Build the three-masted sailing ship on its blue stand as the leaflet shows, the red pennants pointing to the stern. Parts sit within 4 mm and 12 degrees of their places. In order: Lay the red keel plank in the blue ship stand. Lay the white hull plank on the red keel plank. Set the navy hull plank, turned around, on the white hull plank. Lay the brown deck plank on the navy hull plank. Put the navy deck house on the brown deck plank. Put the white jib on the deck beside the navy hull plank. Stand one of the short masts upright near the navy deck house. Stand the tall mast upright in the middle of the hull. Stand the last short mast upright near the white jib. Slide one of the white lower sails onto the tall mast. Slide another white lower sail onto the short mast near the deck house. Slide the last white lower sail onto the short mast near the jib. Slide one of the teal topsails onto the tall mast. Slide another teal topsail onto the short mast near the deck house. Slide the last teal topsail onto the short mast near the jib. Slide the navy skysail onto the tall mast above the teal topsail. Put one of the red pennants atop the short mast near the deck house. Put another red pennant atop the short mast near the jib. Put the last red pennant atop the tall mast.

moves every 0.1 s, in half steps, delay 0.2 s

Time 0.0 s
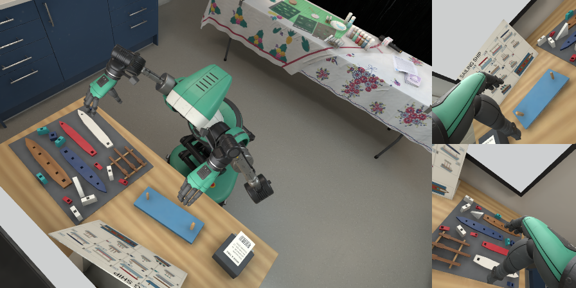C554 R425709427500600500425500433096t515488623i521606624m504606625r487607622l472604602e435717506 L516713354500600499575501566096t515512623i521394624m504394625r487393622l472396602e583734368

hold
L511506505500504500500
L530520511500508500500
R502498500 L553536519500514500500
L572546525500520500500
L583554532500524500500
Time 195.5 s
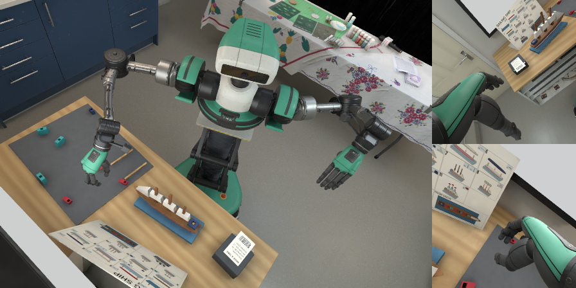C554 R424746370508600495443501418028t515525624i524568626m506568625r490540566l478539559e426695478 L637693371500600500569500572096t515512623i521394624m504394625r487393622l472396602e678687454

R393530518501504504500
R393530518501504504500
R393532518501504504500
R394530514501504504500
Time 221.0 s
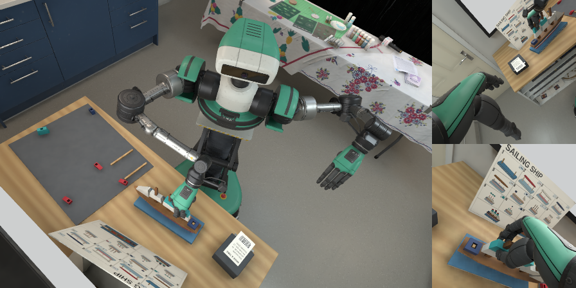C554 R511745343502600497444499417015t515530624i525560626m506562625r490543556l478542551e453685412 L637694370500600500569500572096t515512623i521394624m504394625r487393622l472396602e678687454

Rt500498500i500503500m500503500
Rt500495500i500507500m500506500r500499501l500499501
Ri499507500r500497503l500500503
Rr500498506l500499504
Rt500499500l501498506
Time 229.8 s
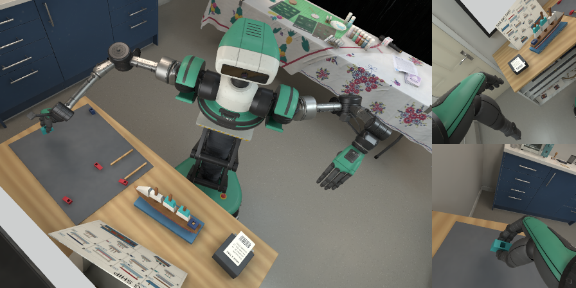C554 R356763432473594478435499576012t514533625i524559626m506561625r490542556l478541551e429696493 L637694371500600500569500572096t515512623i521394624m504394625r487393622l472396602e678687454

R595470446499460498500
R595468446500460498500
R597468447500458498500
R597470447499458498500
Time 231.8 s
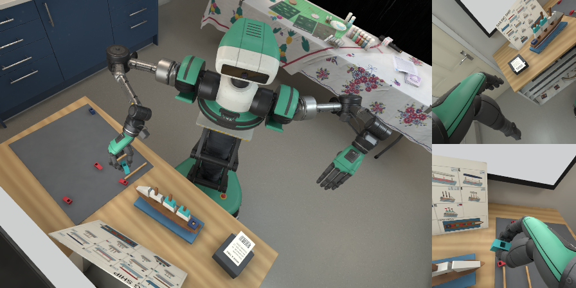C554 R455731376521593472415503447012t515533624i524559626m506561625r490543556l478541551e426693478 L637693371500600500569500572096t515512623i521394624m504394625r487393622l472396602e678687454

R595470446499460498500e500482422
R591480447499462498500e506482423
R581496453498464500500
R555510468498476500500
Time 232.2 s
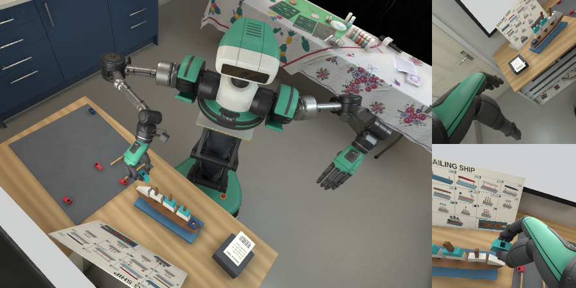C554 R474726365529593478433504426012t515533624i524559626m506561625r490543556l478541551e426690462 L637694371500600500569500572096t515512623i521394624m504394625r487393622l472396602e678687454

R526524486499488498500
R507520496
R500508500
hold
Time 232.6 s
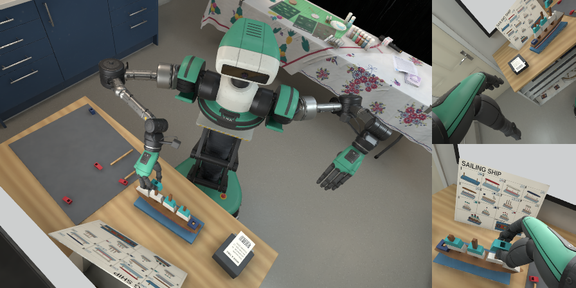C554 R482729360532593481442504418012t515533624i524559626m506561625r490543556l478541551e427690456 L637694370500600500569500572096t515512623i521394624m504394625r487393622l472396602e678687455

hold
R500502502
hold
R498506501
R500512502
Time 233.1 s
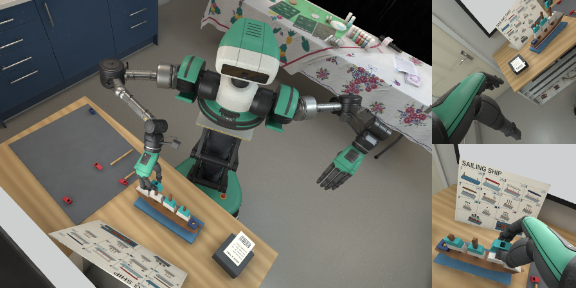C554 R482729360532593481442503418012t515533624i524559626m506561625r490543556l478541551e427691457 L637694370500600500569500572096t515512623i521394624m504394625r487393622l472396602e678687455

R500520500
R500522500
R500514500
hold
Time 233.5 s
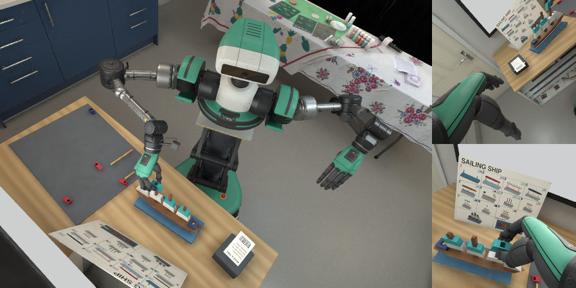C554 R482732360532593481442503418012t515533624i524559626m506561625r490543556l478541551e427692457 L637694371500600500569500572096t515512623i521394624m504394625r487393622l472396602e678687455

hold
R500512500
R500526500
R500542500
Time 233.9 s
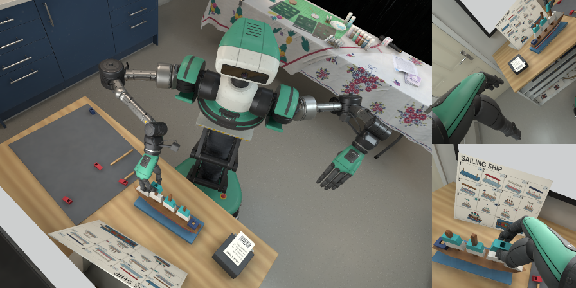C554 R482734360532593481442503418012t515533624i524559626m506561625r490543556l478541551e427692457 L637693371500600500569500572096t515512623i521394624m504394625r487393622l472396602e678687455

R498548500
R498546500
R500536500
R502520500
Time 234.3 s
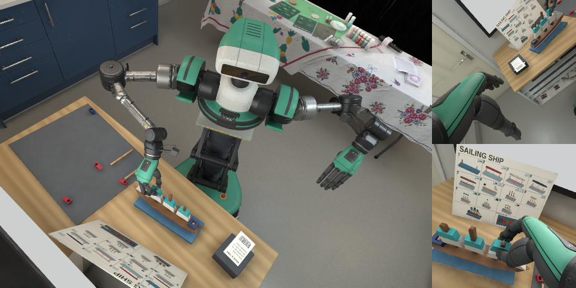C554 R482742360532593481442503418012t515533624i524559626m506561625r490543556l478541551e427694457 L637694370500600500569500572096t515512623i521394624m504394625r487393622l472396602e678687455

hold
R500500500
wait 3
Rt501507498i499495498m500497499
Rt500501500i500499500m500499500
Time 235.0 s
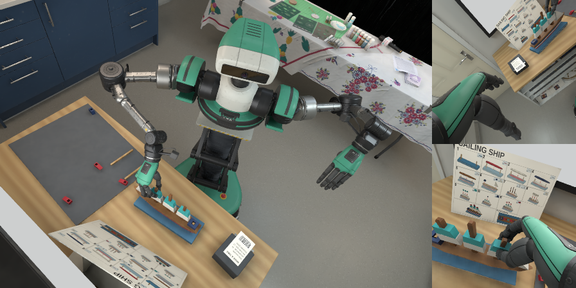C554 R482746360532593481442503418012t515533624i524559626m506561625r490543556l478541551e427696457 L637694371500600500569500572096t515512623i521394624m504394625r487393622l472396602e678687455

Rt500499500i500501500m500501500
Rt500499500i500502500m500502500
Rt500498500i500503500m500503500
Rt500498500i500503500m500503500
Rt500495500i500508500m500506500r500498503l500499503
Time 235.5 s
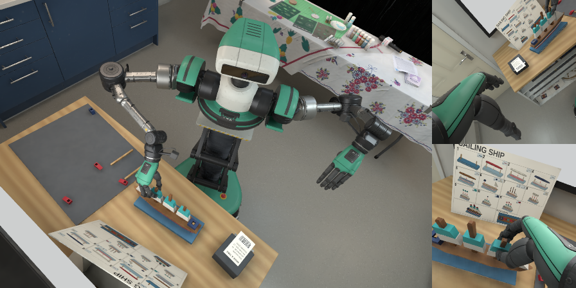C554 R482746360532593481442503418016t515530625i524560626m507562625r490543556l478541551e427696457 L637694371500600500569500572096t515512623i521394624m504394625r487393622l472396602e678687455

Ri500506499m500503500r500497504
Rr500498506l501498506
Rl501499504
R500488500l500500502
